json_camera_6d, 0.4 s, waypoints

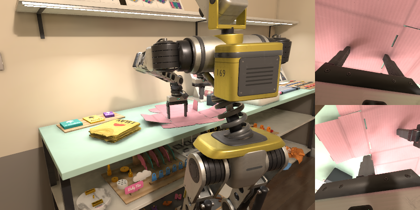R 271 -47 1313, 3 96 29, -96 11 -27, 0. L 117 63 1259, 4 97 25, -96 11 -26, 94. Base. Camera 387, -4 -97 -24
{"right": {"position": [0.271, -0.047, 1.313], "rotation": [0.285, 0.272, -0.919, -0.958, 0.108, -0.265], "gripper": 0.000}, "left": {"position": [0.117, 0.063, 1.259], "rotation": [0.277, 0.227, -0.934, -0.960, 0.108, -0.258], "gripper": 0.094}, "base": [0.000, 0.000, 0.000]}

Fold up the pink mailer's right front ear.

{"right": {"position": [0.342, -0.016, 1.259], "rotation": [0.284, 0.261, -0.923, -0.958, 0.107, -0.264], "gripper": 0.000}, "left": {"position": [0.115, 0.072, 1.262], "rotation": [0.276, 0.238, -0.931, -0.960, 0.106, -0.258], "gripper": 0.094}, "base": [0.000, 0.000, 0.000]}
